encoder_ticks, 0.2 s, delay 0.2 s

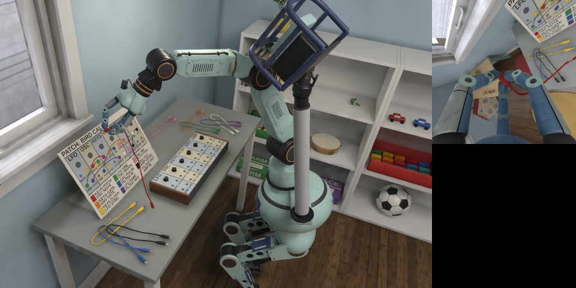R joints -36 11 63 -12 57 -153, 550 328 1180, 56 30 -77, -80 -5 -60, 12, tips 0 -18 148, 10 3 146, -12 4 147. Torso joints 122. Base. Camera 166 1193 1787, 6 -81 -58, -99 -12 7
1638,2174,2767,1908,2694,313,12,0,-18,148,10,3,146,-12,4,147,122,0,0,2048

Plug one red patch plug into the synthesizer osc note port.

1645,2179,2762,1938,2682,273,0,0,-18,147,-4,0,139,1,2,141,122,0,0,2048
